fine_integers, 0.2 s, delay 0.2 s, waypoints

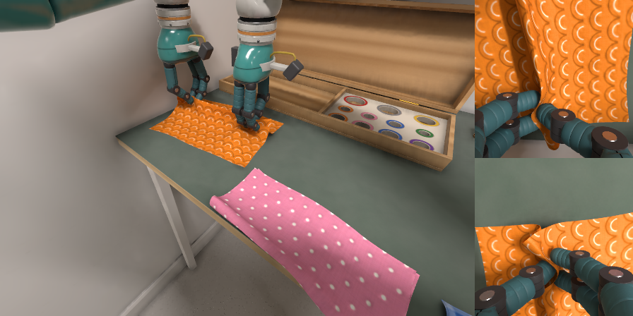R 557 48 36, 1 -1 -100, -90 43 -1, 0, tips 0 -7 147, 12 5 148, -12 6 148. L 608 206 44, -1 1 -100, -87 49 1, 0, tips 0 -7 142, 12 -19 145, -12 -18 145. Base. Head 10 42. Camera 190 15 263, 73 13 -67, 18 -98 0
55745,4774,3619,-16729,26587,-236,0,0,-678,14685,1152,479,14787,-1151,600,14814,60750,20588,4357,-15869,27093,211,0,0,-657,14152,1152,-1932,14510,-1151,-1838,14515,0,0,0,1761,7324

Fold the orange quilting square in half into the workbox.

55745,4773,4919,-16264,26877,-236,11,0,624,14105,1151,-477,14393,-1151,-425,14365,61331,20183,5457,-15820,27165,143,15,0,-941,13995,1152,-1551,14406,-1152,-1510,14423,-20,5,-1,1759,7328
